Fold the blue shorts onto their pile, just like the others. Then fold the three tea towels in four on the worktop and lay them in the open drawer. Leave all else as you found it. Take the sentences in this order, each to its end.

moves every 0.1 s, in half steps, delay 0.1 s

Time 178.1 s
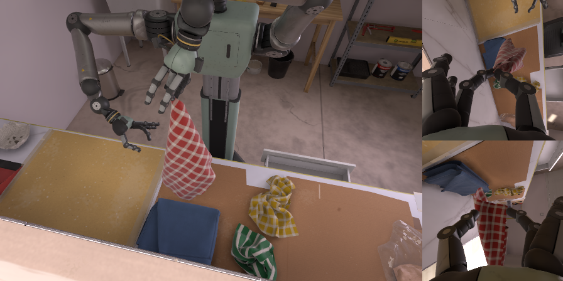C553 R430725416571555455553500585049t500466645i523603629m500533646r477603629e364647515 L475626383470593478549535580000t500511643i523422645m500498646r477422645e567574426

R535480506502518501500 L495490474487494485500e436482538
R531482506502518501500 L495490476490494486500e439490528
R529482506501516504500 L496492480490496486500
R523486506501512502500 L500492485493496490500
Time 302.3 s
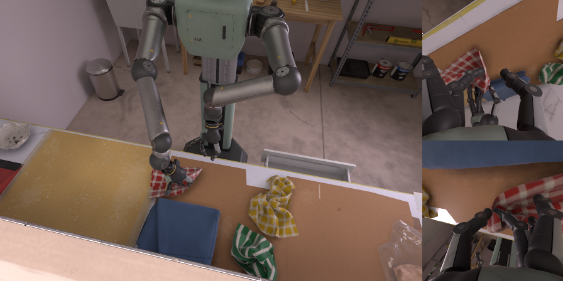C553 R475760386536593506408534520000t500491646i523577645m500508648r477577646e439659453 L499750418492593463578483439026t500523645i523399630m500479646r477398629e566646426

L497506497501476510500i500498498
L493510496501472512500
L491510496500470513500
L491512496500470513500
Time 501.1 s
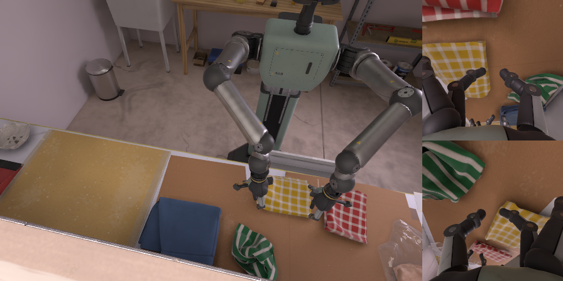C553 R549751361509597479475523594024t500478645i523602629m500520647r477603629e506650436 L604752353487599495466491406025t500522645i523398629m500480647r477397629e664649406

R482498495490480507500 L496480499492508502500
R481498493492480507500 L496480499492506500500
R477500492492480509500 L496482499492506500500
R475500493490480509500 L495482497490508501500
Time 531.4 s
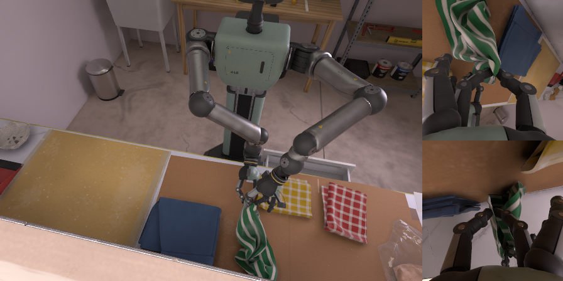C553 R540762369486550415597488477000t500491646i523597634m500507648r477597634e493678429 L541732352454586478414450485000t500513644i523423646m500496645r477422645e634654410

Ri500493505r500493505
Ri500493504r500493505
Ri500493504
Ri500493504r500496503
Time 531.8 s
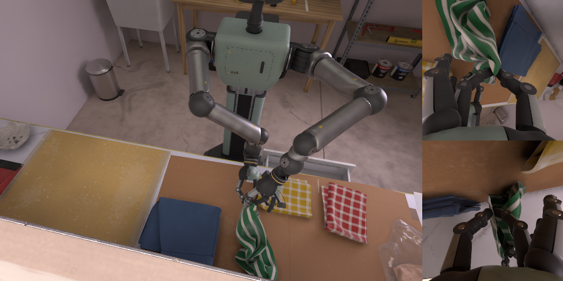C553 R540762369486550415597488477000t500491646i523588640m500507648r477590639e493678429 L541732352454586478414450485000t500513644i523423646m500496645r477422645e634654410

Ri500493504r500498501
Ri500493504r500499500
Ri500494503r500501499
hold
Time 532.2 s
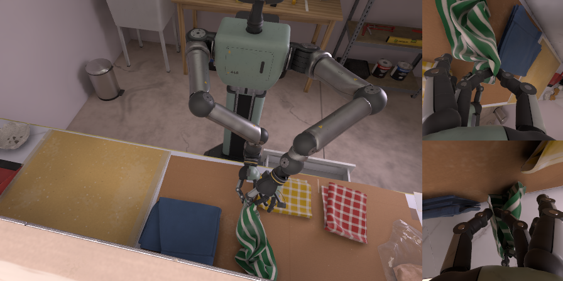C553 R540762369486550415597488477000t500491646i523582643m500507648r477585643e493678429 L541732352454586478414450485000t500513644i523423646m500496645r477422645e634654410

R497498503501498502500
R495496506503496503500e485498498
R492492507504494505500e477498499 L501498502
R488490510506492507500e473492500 L501496502
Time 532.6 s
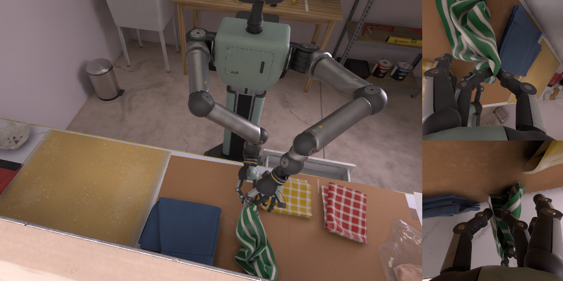C553 R540762369486551415597490478000t500491646i523578645m500507648r477584643e492677429 L541732352454586478414450485000t500513644i523423646m500496645r477422645e634654410

R486486510507490510500e475484499 L501496502
R486484510508488512500e480472497 L501496502501498502500
R484482511510486514500 L502496501
R482480511513482515500 L504496501
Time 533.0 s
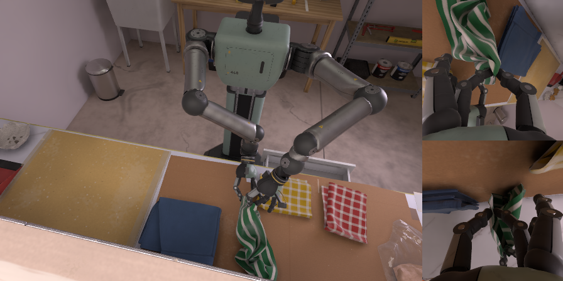C553 R538760370489554417599498485000t500491646i523578645m500507648r477584643e486674428 L541732351454586478415450485000t500513644i523423646m500496645r477422645e635654410

R481478512513482517500 L502494501502498501500
R481476512513482517500 L502496501
R482476511513482517500 L502496501
R484476509511482518500 L502496501501498502500
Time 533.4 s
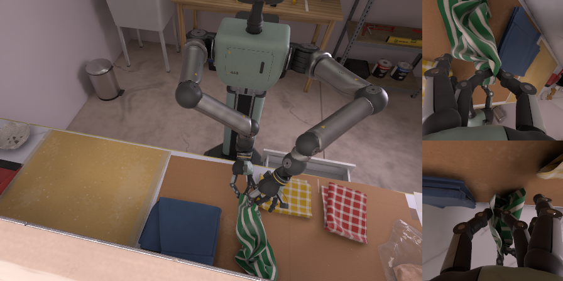C553 R534755373493562422599513501000t500491646i523578645m500507648r477584643e479662429 L542731351453586479416449483000t500513644i523423646m500496645r477422645e636654411

R484474509511484518500 L502496501
R485474506513484517500 L502496501
R485472505513482517500 L502496499501498502500
R487472506513480515500e482460509 L502496499
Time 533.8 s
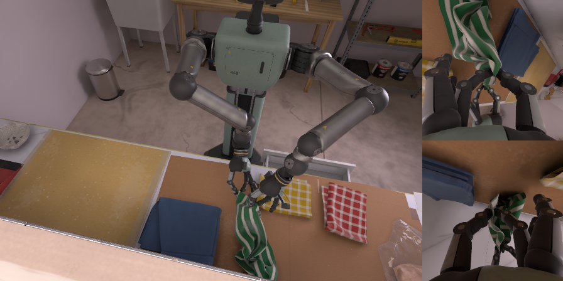C553 R530750374494568427595525516000t500491646i523578645m500507648r477584643e475653431 L543731350452585479416448482000t500513644i523423646m500496645r477422645e637654411

R487470506511480516500 L502496501
R487470504510480514500 L504494501501498502500
R488470503512478513500 L504496501
R488466501512478513500t500526485 L502496501502498501500
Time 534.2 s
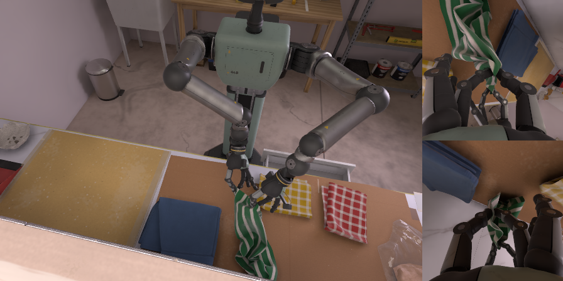C553 R528744375497574432588534533000t500492646i523578645m500507648r477584643e470645433 L544730350451585479417447480000t500513644i523423646m500496645r477422645e638654412

R488466503510478514500 L502496501
R488466503510478514500 L502496501
R490464501510478514500 L502496501501498502500
R490462501512478513500 L502494501
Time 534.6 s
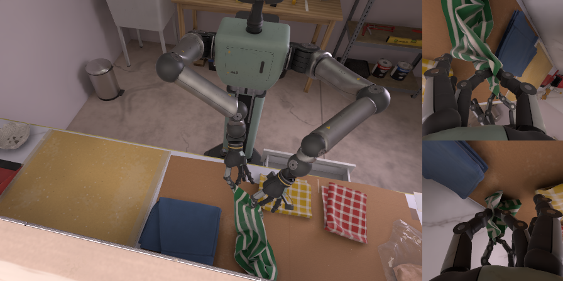C553 R526738375500578438579539548000t500492646i523578645m500507648r477584643e466640436 L545730350451585479418447479000t500513644i523423646m500496645r477422645e638654412

R492464500512480513500 L502496501501498502500
R492466500510482512500e498472513 L502496499
R492470500507484510500 L502496501
R494472500507486508500 L502496501500498500500
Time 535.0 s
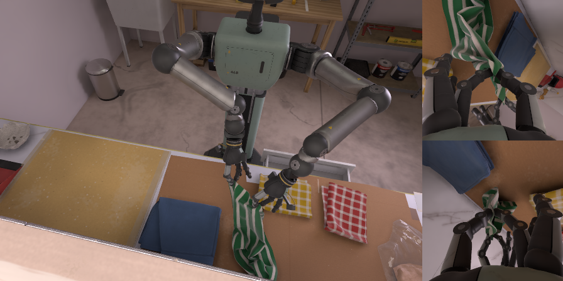C553 R525730374501583445566541563000t500492646i523578645m500507648r477584643e464633439 L545729349450584479419446478000t500513644i523423646m500496645r477422645e639655412

R496478501506490507500
R496484501504492505500
R496490501
R498494501501498502500 L499496502
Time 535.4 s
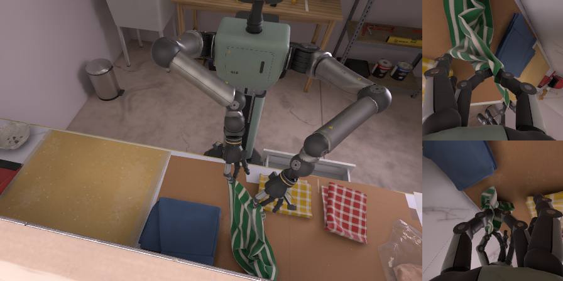C553 R524726374501586448557542570000t500492646i523578645m500507648r477584643e464629441 L546729349450584479419446477000t500513644i523423646m500496645r477422645e640655412

hold
hold
L499498502
hold
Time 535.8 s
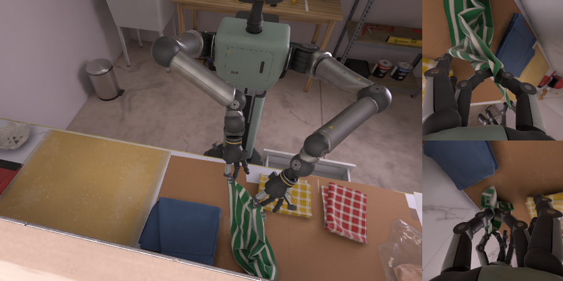C553 R524725374501586449557542571000t500492646i523578645m500507648r477584643e464629441 L546729349450584479419446477000t500513644i523423646m500496645r477422645e640655412

hold
L497498503
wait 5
Lt500491496i500497498m500511494r500498499
Lt500499499i500488493m500500498r500488494
Lt500508500i500481489m500486501r500482490
Lt500511501m500482502r500484490
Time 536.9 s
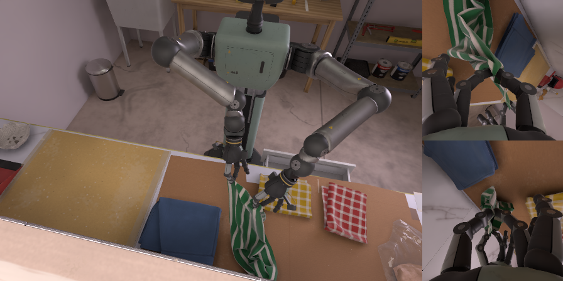C553 R524725374501586449557542571000t500492646i523578645m500507648r477584643e464629441 L546729349450584479419446477002t500513644i523416642m500494645r477416642e639655412

Lt500511501i500487491m500483502r500487491
Li500493494m500491501r500491492
Lm500497500
Lt500501500i500496497
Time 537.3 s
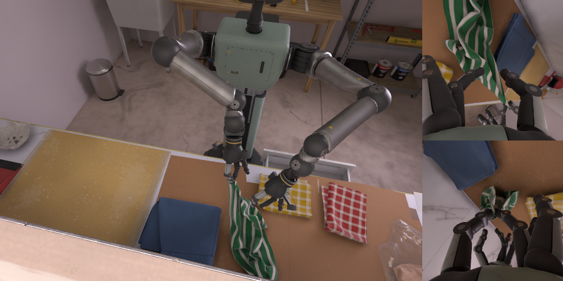C553 R524725374501586449557542571000t500492646i523578645m500507648r477584643e464629441 L546729349450584479419446477029t500524645i523401632m500477647r477400631e639655412

hold
Lr500499500
hold
hold
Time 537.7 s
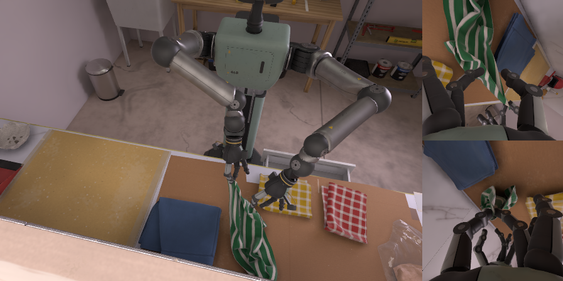C553 R524725374501586449557542571000t500492646i523578645m500507648r477584643e464629441 L546729349450584479419446477030t500525645i523398629m500477647r477397629e639655412

hold
hold
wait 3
R497496503500498500500 L502494501502498501500
L509490502505494503500
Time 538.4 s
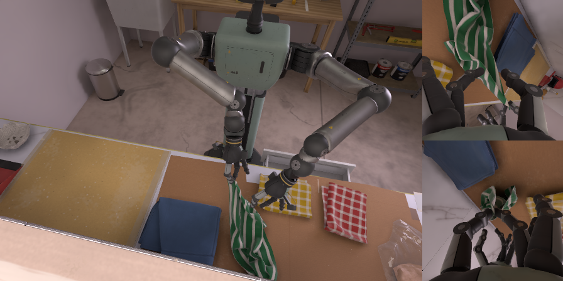C553 R524725374501586449557542571000t500492646i523578645m500507648r477584643e464629441 L546729349450584479419446477030t500525645i523397629m500477647r477398629e639655412

R497494503501496502500 L515488502506492505500
R497490503501494504500 L519486501506492507500
R497488503502492506500 L523482501508490506500
R497486503504492505500 L527480500509486508500
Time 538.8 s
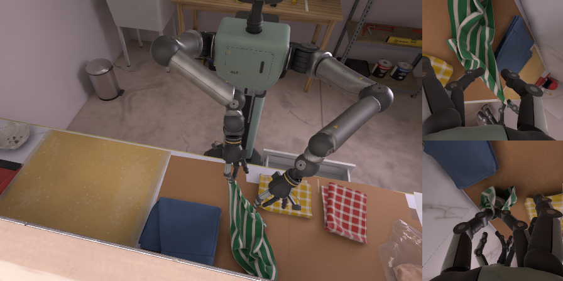C553 R523724374501586449554542573000t500492646i523578645m500507648r477584643e464628442 L549727348448583480422444470030t500525645i523397629m500477647r477398629e642655414

R497486503504490505500 L528482502511484509500
R497484503504488505500 L532484503513482509500e520500513
R496480501504488507500 L533488505513480509500e523502514
R496478501504488507500 L531494507513478509500e523506514
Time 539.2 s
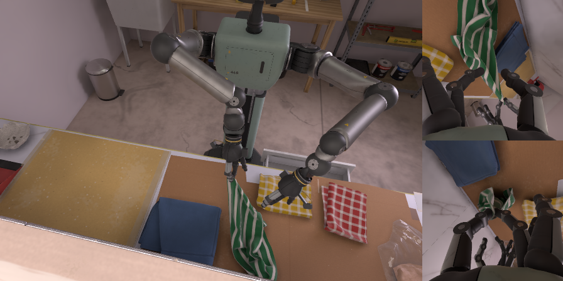C553 R523721374501588452545542579000t500492646i523578645m500507648r477585643e464626443 L557723348445581480432443455030t500525645i523397629m500477647r477398629e650655418

R498476501502488508500 L532500509513476509500
R498476501502486508500 L532500509513476509500
R498474501504486507500 L531500512515476508500
R498474501504486507500 L531502514515476508500
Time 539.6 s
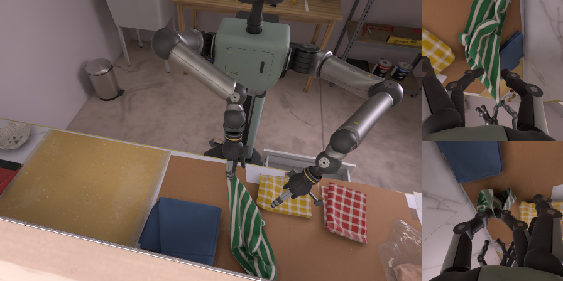C553 R523717374500589454536543583000t500492646i523578645m500507649r477585643e465624445 L563723349443580478444444440030t500525645i523397629m500477647r477398629e655657421

R500474500502486508500 L532504516512476507500
R502472499500486508500e517482508 L530504516512476507500
R504470499500486508500 L530504518513476509500
R503468497502486508500 L531506520513474509500
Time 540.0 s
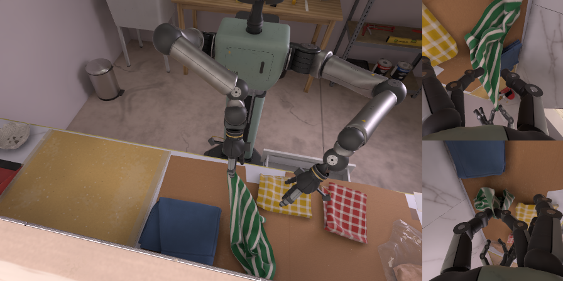C553 R523711373500590456524543587000t500492646i523578645m500507649r477585643e467620447 L570724352443579476459448425030t500525645i523397629m500477647r477398629e661660426

R503468497502486508500 L529506521512474507500
R505468496500486508500 L525504520512476507500
R505466496500486508500 L521506523515476508500
R507464496502486508500 L519508523515476508500
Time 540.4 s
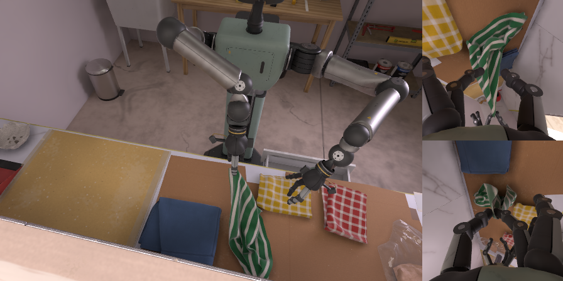C553 R525704372499590457510543590000t500492646i523578645m500507649r477585643e471615449 L577726356443578473481455413030t500525645i523397629m500477647r477398629e669663434

R507464496502486506500 L519508523512476507500
R509466495502486506500 L517506524512476507500
R509466495502486508500 L512506526513476509500
R507464496500486508500 L508508527513476509500
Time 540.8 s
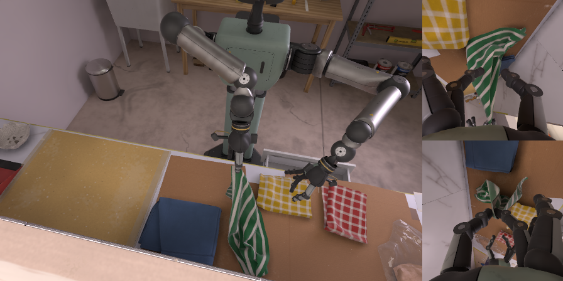C553 R527697370499591458500542591000t500492646i523578645m500507649r477585643e473613450 L581728360444577471498463407030t500525645i523397629m500477647r477398629e672665438

R507466496500486508500 L506510527514476511500
R508468498500486508500 L504510528512478513500
R506466498500486506500 L505512530511478516500
R506466498502486506500 L505512530511478516500
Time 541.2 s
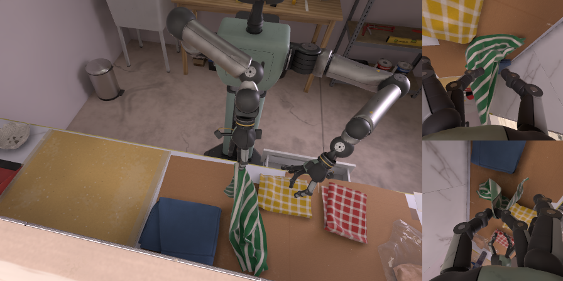C553 R529690369497591459487541590000t500492645i523578645m500507649r477585643e478610452 L583730366443576468517473405030t500525645i523397629m500477647r477398629e676667443

R506466498500486508500 L505514532513480515500
R508468498500486508500 L505516530511480516500
R508470498500488506500e528488509 L505516530510480514500
R506472498500488506500 L504516528510482512500
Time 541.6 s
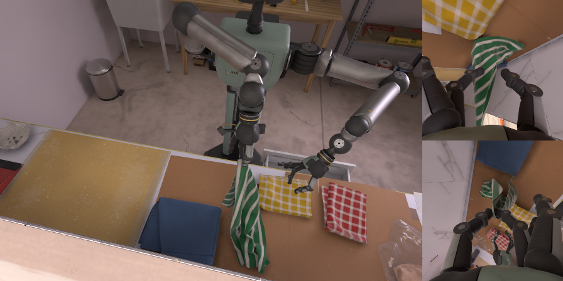C553 R531683368497591459474539589000t500492645i523578645m500507649r477585643e484607455 L585734372439571464537486408030t500525645i523397629m500477647r477398629e681670452

R504474501500488506500 L503514526508484512500
R504478501501490504500 L502512522507486510500
R504480501501492504500 L502510520507488508500
R502484499499494502500 L501508516506490507500
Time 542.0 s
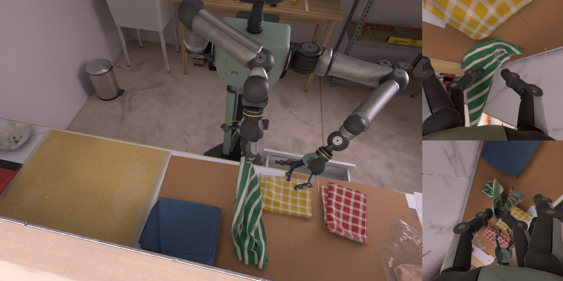C553 R532677367496591459465537586000t500492645i523578645m500507649r477585643e487605456 L586737377438568461549495413030t500525645i523397629m500477647r477398629e684671457

R502488501501496502500 L502506514504492505500
R501490502501496502500 L499504511503494503500
hold
R497496503 L499498504
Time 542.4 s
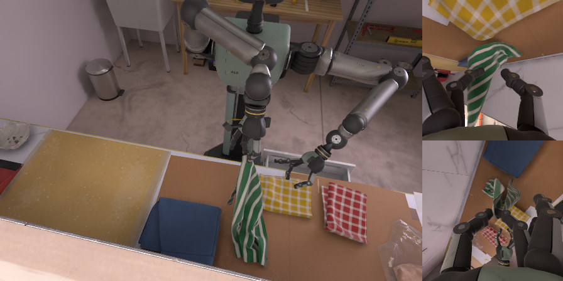C553 R533675367496591459462536585000t500492645i523578645m500507649r477585643e489605457 L586739379438567460554500416030t500525645i523397629m500477647r477398629e684671459

hold
L499498502
hold
hold
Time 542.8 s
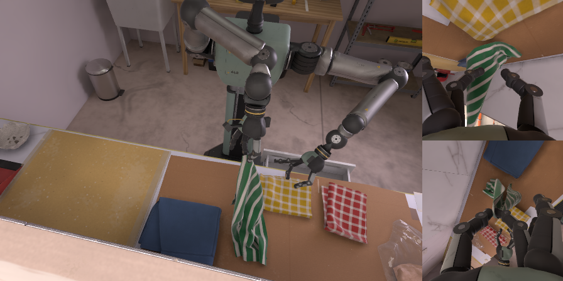C553 R533675367496591459462536585000t500492645i523578645m500507649r477585643e489604457 L586739379438567460554500416030t500525645i523397629m500477647r477398629e684671459

hold
hold
hold
hold
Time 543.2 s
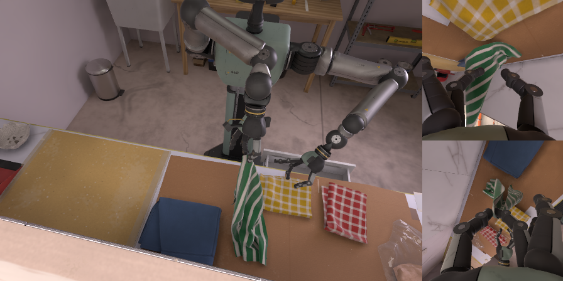C553 R533675367496591459462536585000t500492645i523578645m500507649r477585643e489604457 L586739379438567460554500416030t500525645i523397629m500477647r477398629e684671459

hold
hold
hold
hold
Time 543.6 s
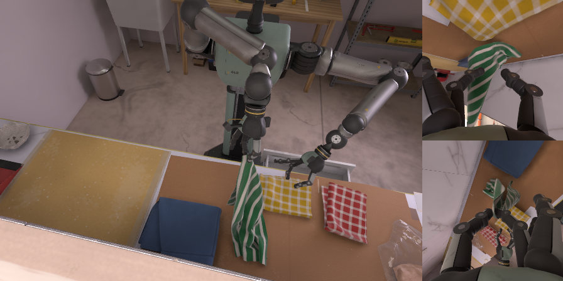C553 R533675367496591459462536585000t500492645i523578645m500507649r477585643e489604457 L586739379438567460554500416030t500525645i523397629m500477647r477398629e684671459

hold
hold
hold
hold
